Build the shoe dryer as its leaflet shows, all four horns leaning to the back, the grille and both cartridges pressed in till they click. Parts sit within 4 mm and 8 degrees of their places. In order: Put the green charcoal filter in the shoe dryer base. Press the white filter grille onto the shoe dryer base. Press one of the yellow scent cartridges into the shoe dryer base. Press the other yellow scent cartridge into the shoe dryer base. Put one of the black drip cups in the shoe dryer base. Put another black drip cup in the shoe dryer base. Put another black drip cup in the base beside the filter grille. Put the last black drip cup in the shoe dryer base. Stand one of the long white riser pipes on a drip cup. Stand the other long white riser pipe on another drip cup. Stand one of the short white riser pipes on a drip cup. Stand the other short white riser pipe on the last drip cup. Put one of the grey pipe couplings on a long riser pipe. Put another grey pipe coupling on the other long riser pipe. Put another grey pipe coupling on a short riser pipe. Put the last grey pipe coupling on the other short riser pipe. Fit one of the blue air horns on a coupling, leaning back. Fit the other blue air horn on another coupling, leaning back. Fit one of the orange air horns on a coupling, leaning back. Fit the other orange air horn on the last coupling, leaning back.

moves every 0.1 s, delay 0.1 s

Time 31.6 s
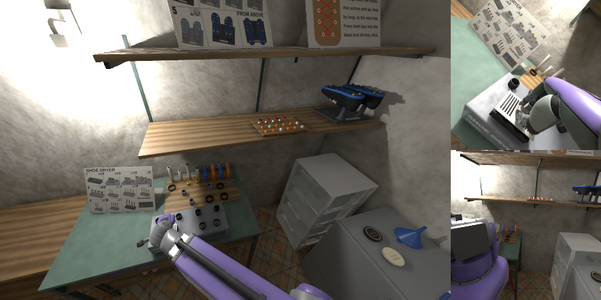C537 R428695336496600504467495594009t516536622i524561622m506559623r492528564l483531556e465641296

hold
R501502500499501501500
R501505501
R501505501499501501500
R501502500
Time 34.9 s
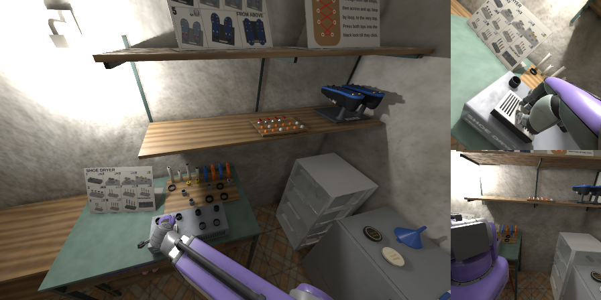C537 R424697342495600505468494594008t515536622i524560622m507559622r492528564l483531556e460644302

R503500499
R503500500
R502501501
R501501502
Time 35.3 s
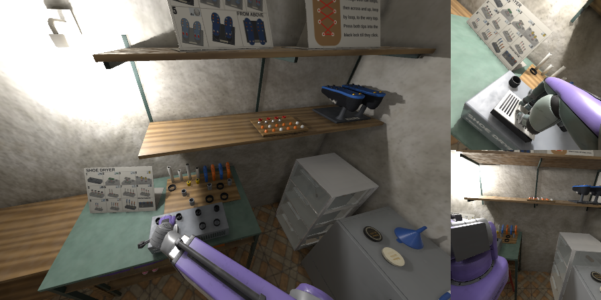C537 R429697336495600505468494594009t516536622i524560622m507559623r492528564l483531556e465643296

R500501501
hold
R500501500
R500501499
R501501499
R502501499
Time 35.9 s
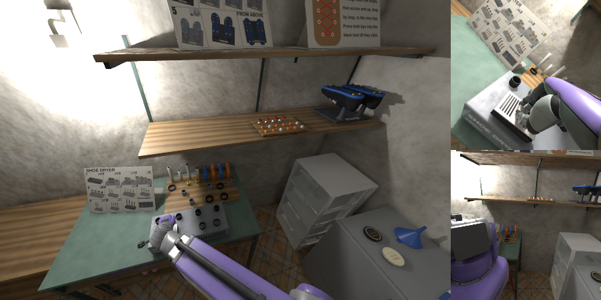C537 R424697342495600504468494595009t515536622i524560622m507559622r492528564l483531556e460643302

R503501500
R502503500
R501505501
Rt502521490m498487494
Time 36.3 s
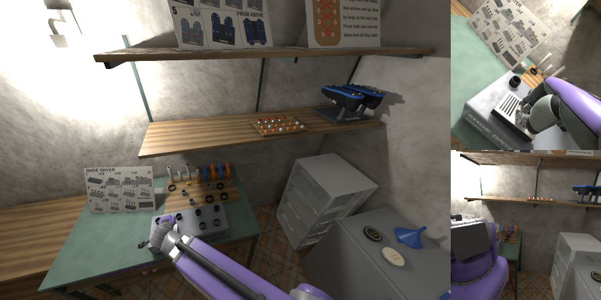C537 R425697342495600505468494595008t516536622i524561623m507559622r492528564l483531556e461643302

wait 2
R501503501m499489495
R501500501
R502497501
R502495500
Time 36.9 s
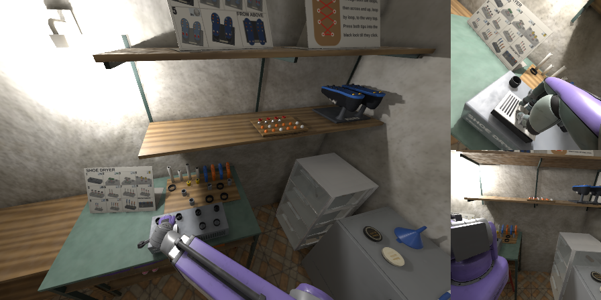C537 R424697342495600504468494595009t515536622i524560622m506559622r492528564l483531556e460643302

R501493500
R501492500
hold
hold
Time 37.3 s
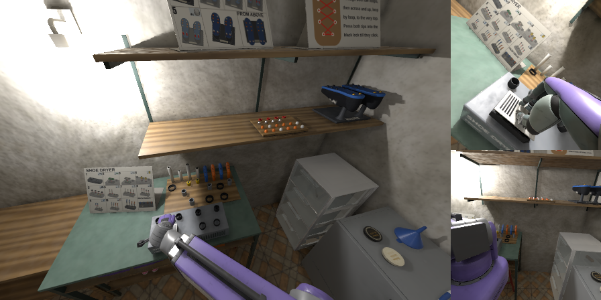C537 R429695337495600504468494595009t515536622i524560622m506559622r492528564l483531556e465642296

hold
R500501500500501500500
R500503500
R500504500
R501503500
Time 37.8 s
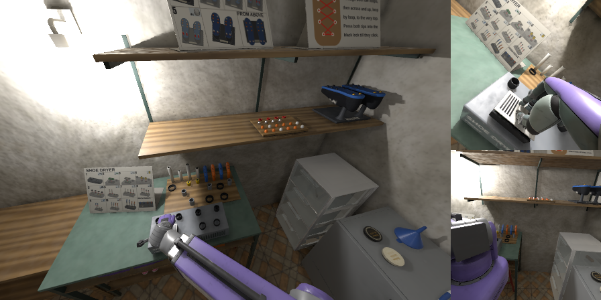C537 R428696337495600504469494595009t515536622i524560622m506559622r492528564l483531556e464642296

R501503500
R501503500
R501504500
R501505500
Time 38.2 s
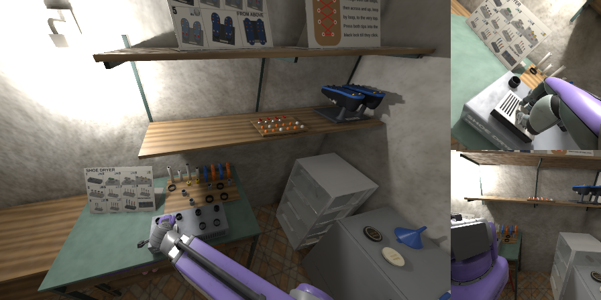C537 R428697337495600504469494595009t515536622i524560622m506559622r492528564l483531556e464643296

R501506500
hold
hold
R501503499
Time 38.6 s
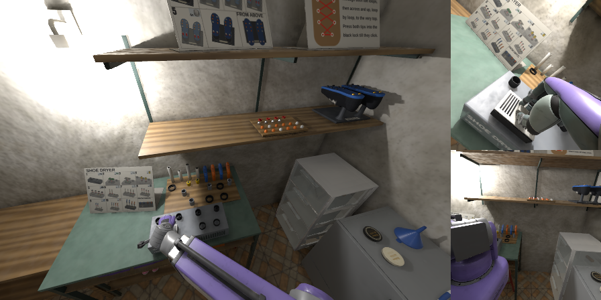C537 R424697342495600505469494595009t515536622i524560622m506559622r492528564l483531556e460644302

R502500499
hold
R502501501
R501501502
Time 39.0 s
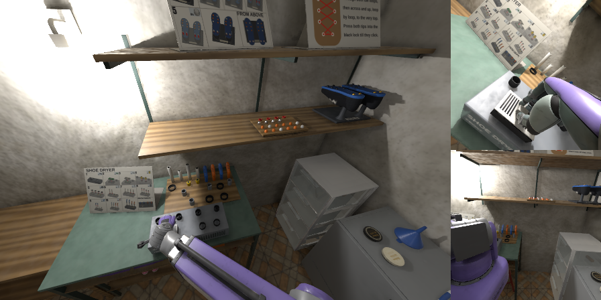C537 R428697336495600505469494595009t515536622i524560622m506559622r492528564l483531556e464643296

hold
R500501501
R499501500
R499501499
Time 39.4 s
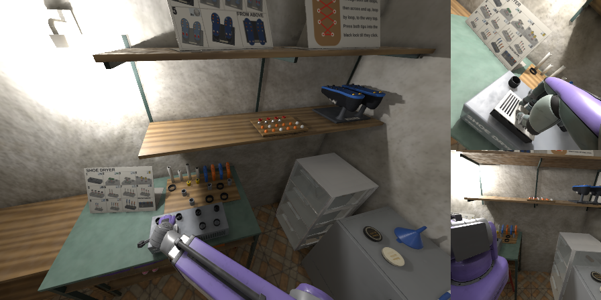C537 R424697342495600505469494595009t515536622i524560622m506559622r492528564l483531556e460643302

R501501498
hold
R502502499
R502504500
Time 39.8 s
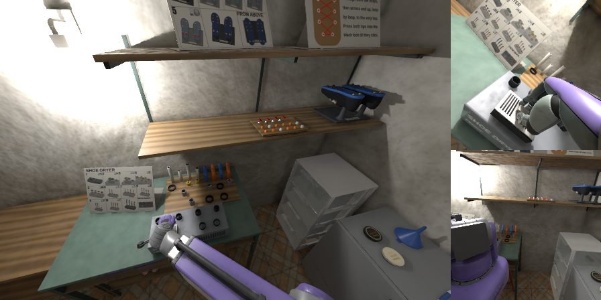C537 R428697336495600505469494595009t515536622i524560622m506559622r492528564l483531556e464644296

R501505500
R501505500
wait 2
R502503500
R502501499
R502500500
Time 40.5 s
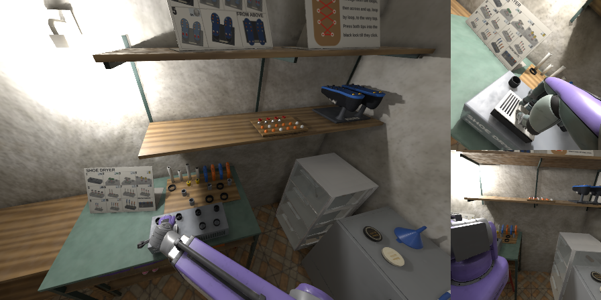C537 R424697342495600505469494595008t516536622i524560622m506559622r492528564l483531556e460644302

R502500501
R501501502
R500501501
R499501500
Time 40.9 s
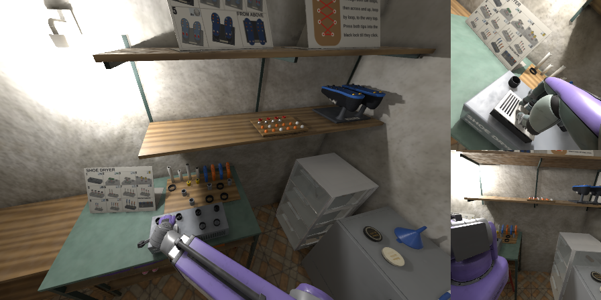C537 R425697342495600505469494595009t516536622i524560622m506559622r492528564l483531556e460643302

R499501499
R500501498
R501501498
R502501499
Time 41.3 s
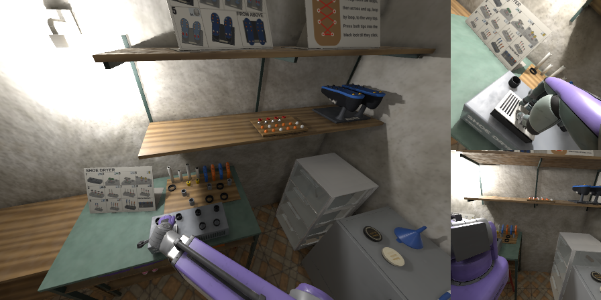C537 R424697342495600505469494595009t515536622i524561622m506559622r492528564l483531556e460643302

R503502499
R502504500
R501505500
hold
